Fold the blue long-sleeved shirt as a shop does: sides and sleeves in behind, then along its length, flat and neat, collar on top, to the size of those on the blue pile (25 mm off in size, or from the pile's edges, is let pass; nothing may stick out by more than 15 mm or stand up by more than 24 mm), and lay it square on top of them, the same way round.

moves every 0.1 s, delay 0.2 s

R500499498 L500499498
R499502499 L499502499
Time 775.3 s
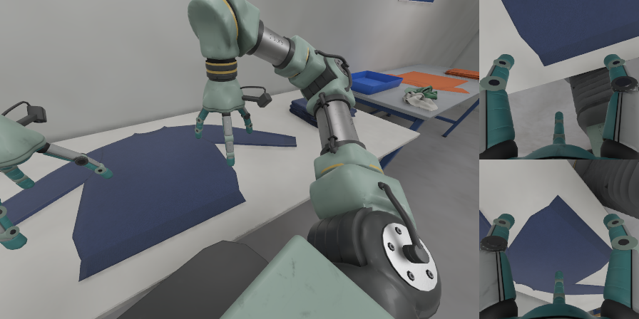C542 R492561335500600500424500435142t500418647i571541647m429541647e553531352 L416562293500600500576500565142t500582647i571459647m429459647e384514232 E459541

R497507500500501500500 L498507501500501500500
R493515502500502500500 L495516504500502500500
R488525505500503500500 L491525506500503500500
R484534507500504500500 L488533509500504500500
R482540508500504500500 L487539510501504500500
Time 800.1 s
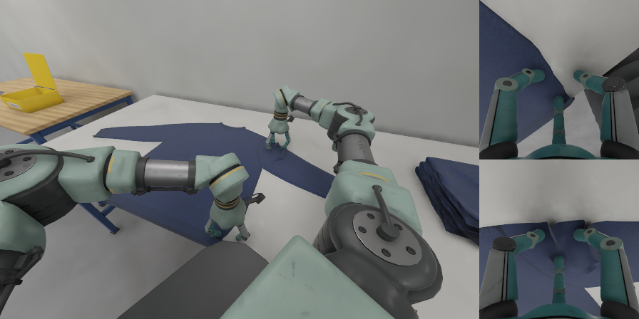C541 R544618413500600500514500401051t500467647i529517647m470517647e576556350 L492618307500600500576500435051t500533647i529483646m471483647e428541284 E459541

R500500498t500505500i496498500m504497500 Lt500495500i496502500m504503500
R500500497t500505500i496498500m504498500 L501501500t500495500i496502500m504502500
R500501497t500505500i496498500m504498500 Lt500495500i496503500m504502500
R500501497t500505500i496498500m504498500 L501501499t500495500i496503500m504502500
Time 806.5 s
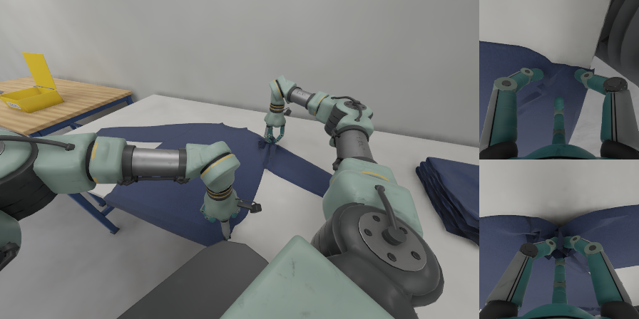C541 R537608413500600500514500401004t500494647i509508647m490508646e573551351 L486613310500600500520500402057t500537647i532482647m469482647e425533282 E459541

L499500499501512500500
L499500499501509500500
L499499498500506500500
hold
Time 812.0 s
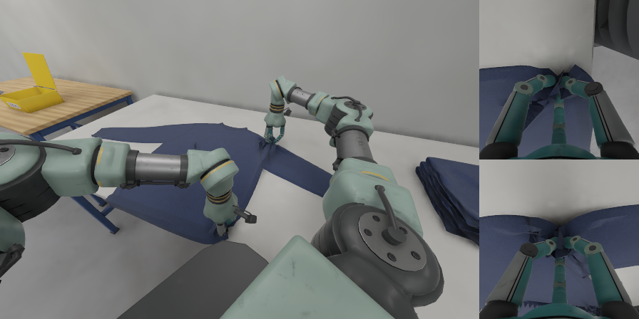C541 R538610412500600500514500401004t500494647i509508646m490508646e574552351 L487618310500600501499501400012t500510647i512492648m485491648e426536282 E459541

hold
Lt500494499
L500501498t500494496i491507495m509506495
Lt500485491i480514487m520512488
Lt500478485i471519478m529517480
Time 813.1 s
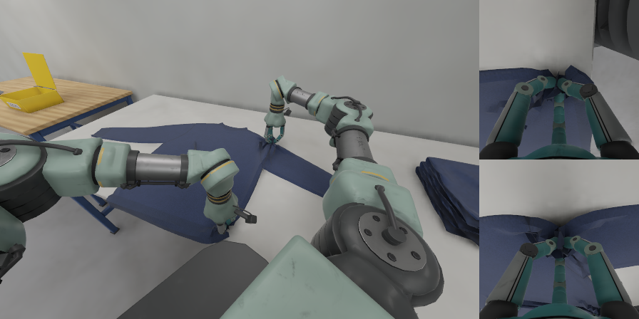C541 R538609412500600500514500401004t500494647i509508646m490508646e574552351 L487618310500600501498501400005t500504646i510492647m488493646e426536282 E459541

L500502499
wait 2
L500501499
hold
L500502500
hold
L500501499
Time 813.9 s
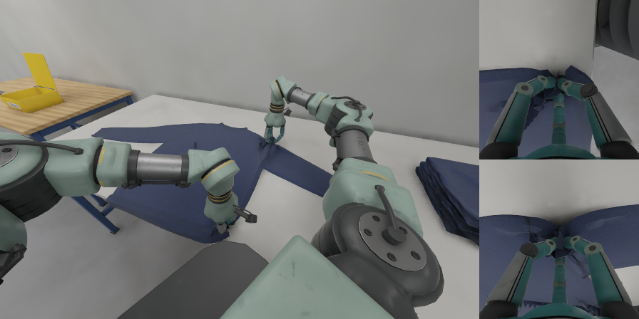C541 R538610412500600500514500401004t500494647i508508646m490508646e574552351 L487618310500600500499500400004t500504646i510492646m488493646e427536282 E459541

L500501499
hold
L500502500
hold
L500501499
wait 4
L500502499
hold
hold
R499497499 L499500498
R499496500 L498499498
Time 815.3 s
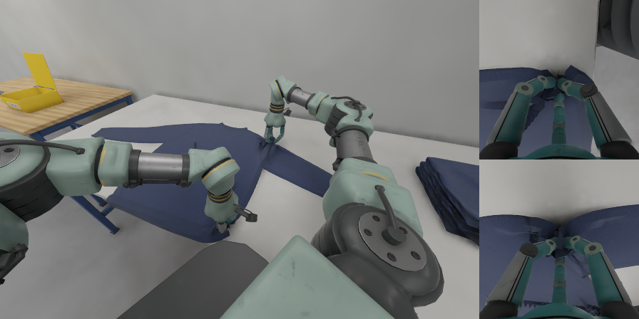C541 R538609412500600500514500401004t500494647i508508646m490508646e574552351 L487618311500600500499500400004t500504646i510492646m488493646e427536282 E459541

R497494501 L496496498500500499500
R496492501501500500500 L495493498
R493490502 L493489498501499498500
R491488502502500501500 L491486497502499498500
R490487504502500501500 L490483497502499497500
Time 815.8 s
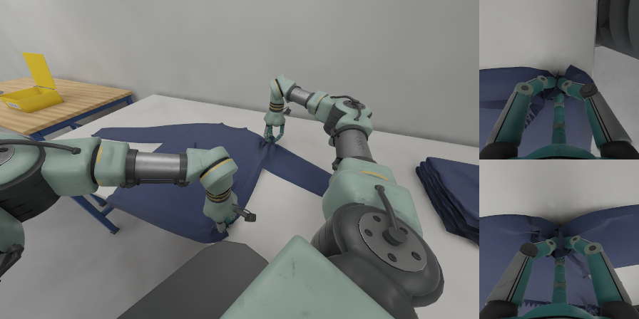C541 R537607413500600500514500401004t500494647i508508646m490508646e572551352 L485616311501600500498500400004t500504646i510492647m488493646e424535283 E459541

R489486505502500501500 L488482498502500497500
R488485506502500501500 L488483499501500497500
R486485506503500500500 L487484499501499497500
R485485506503500500500 L487485500502499496500
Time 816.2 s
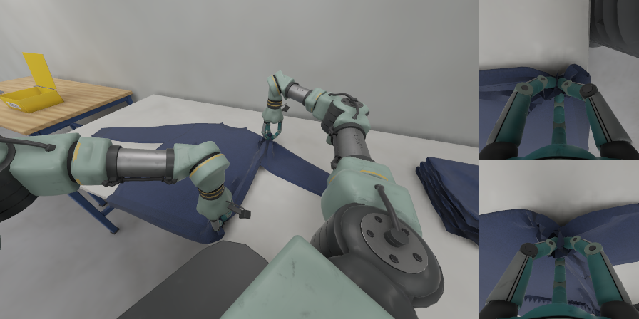C541 R534604415499600502514502401004t500494647i508508646m490508646e570549353 L482611311504600502499502400004t500504646i510492647m488493646e420532280 E459541

R485486507504500501500 L486485500502499496500
R484485507504500501500 L486486501502499496500
R483485508505500501500 L485487501502499496500
R482485508505500501500 L485487502502498496500
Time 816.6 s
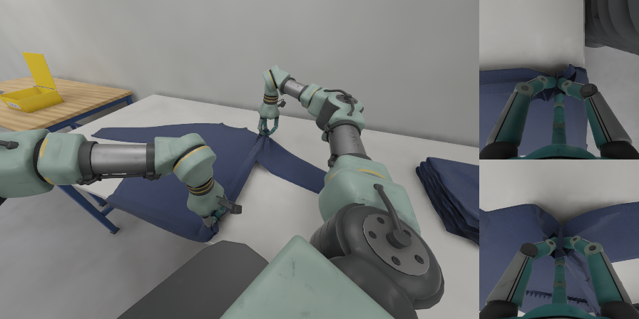C541 R529600418499600505514505401004t500494647i508508646m490508646e566547354 L478607312508600504500504400004t500504646i510492647m488493646e414530277 E459541

R481486508505500501500 L485488503502498495500
R480486508505500501500 L485489503502498495500
R479486509506500501500 L485490503502498495500
R479488509506500502500 L485491503502498496500
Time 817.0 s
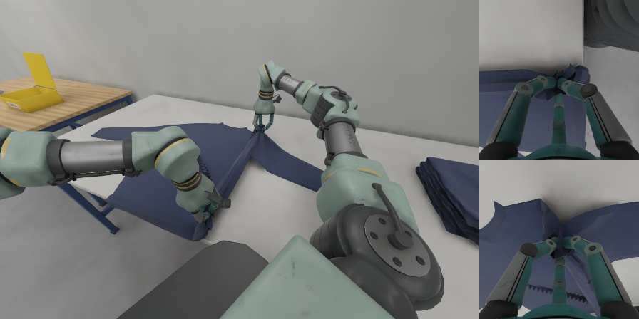C541 R523596421498599510514510401004t500494647i508508646m490508646e562546355 L474603313512599507502506400004t500504646i510492647m488493646e408529273 E459541

R479489508506500502500 L484492504502498496500
R479492508505500501500 L485494504502499496500
R479494507505500501500 L485495504503499495500
R479496508505500501500 L485497503502498495500
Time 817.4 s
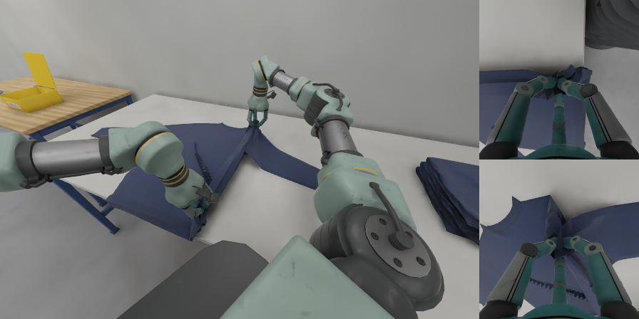C541 R517593424496599516514516402004t500494647i508508646m490508646e558546356 L470601314517598509505508400004t500504646i510492647m488493646e403531269 E459541

R480498507506500502500 L484499503502498495500
R480500507506500502500 L485500503502498496500
R480502506506500502500 L485500504502499496500
R480504506506500502500 L485501504502498496500
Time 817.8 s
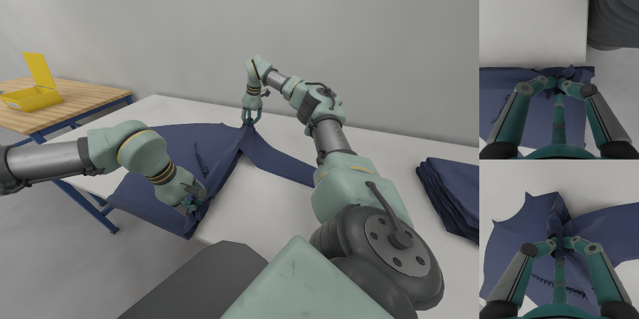C541 R510592427495598521514522403004t500494647i508508646m490508646e553546357 L465600316523597512507510401004t500504646i510492647m488493646e398533265 E459541

R480505506506500502500 L485502504502498495500
R480506506506500502500 L485503503502498495500
R481508506505500502500 L486504503502499495500
R482508505505500502500 L487505503502499496500
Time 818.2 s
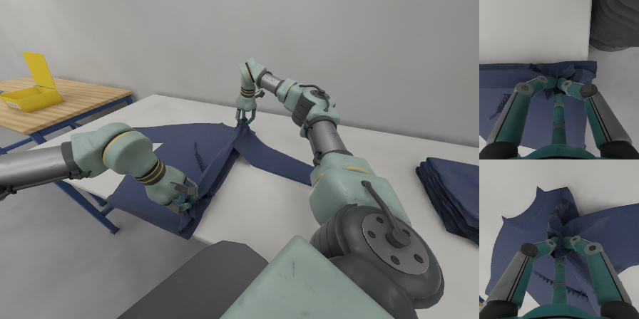C541 R504594430493596527513528405004t500494647i508508646m490508646e550547358 L461601318527595514510512401004t500504646i510492647m488493646e393536262 E459541

R483509504505500502500 L489505503502499496500
R485508503 L490504503502499497500
R488506503504500501500 L492504501501499497500
R491504502 L494503500
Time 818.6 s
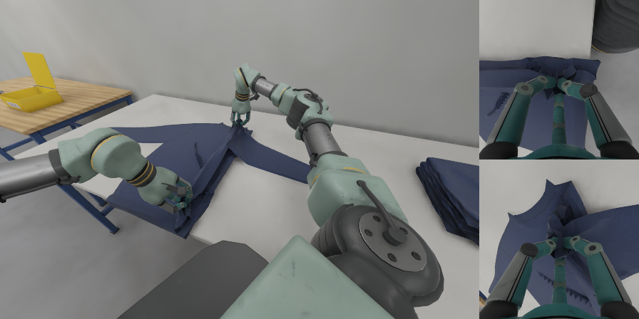C541 R498597432491594532513533407004t500494647i508508646m490508646e547550358 L457603319532593517512514402004t500504646i510492647m488493646e389540259 E459541

R494503501502500501500 L495501500
hold
hold
hold
